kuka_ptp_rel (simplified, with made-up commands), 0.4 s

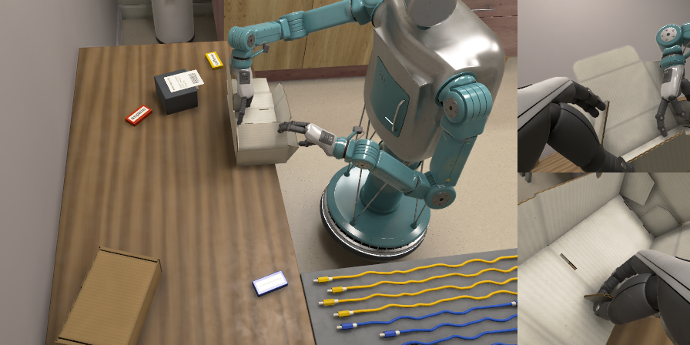R joints 65 31 -40 86 68 -94 -44, 564 -205 805, 0 -26 -96, 18 95 -26, 34, tips 13 46 122, 18 57 121, -11 133 113. L joints 11 13 -16 131 37 -39 0, 497 51 884, 49 -63 -61, -65 20 -73, 82, tips 15 1 124, 21 -96 126, 4 -95 126. Torso joints 188. Base. Camera 976 913 1940, -25 -57 -79, -94 33 6

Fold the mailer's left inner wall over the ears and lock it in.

R: PTP_REL {A1 -0.09, A2 0.04, A3 0.00, A4 0.06, A5 -0.01, A6 0.05, A7 0.01}
R: GRIP(19.1)
L: PTP_REL {A1 11.10, A2 0.28, A3 -2.73, A4 -7.58, A5 3.54, A6 -9.38, A7 3.38}
L: GRIP(81.9)
